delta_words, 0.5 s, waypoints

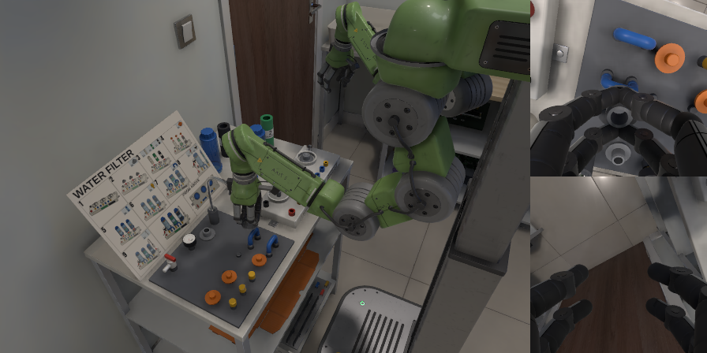R 205 703 1282, -11 98 18, -86 0 -51, 52, tips 18 -34 147, 18 34 147, -18 34 147, -18 -34 147. L -87 805 744, -1 100 -1, -25 -1 -97, 0, tips 19 6 146, 18 -5 147, -18 -5 147, -18 6 147. Base. Camera 912, -4 66 75, 100 5 0

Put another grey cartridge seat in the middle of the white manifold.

R right 0 tipaway 0 open 1t500500500i500500500m500500500r500500500 L right 102 up 1 away 171 tipright 1t500489495i500517491m500517491r500482491 B500500500
